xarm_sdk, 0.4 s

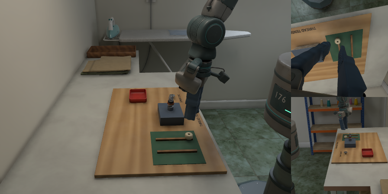R 570 32 109, 9 1 -100, 65 75 6, 27. Camera 874 569 472, -26 -86 -45, -96 29 -1
arm.set_servo_cartesian([570.4, 31.6, 109.5, 176.5, 3.5, 138.9])
arm.set_gripper_position(257)

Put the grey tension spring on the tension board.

arm.set_servo_cartesian([572.9, 3.9, 167.6, 168.5, 0.9, 95.3])
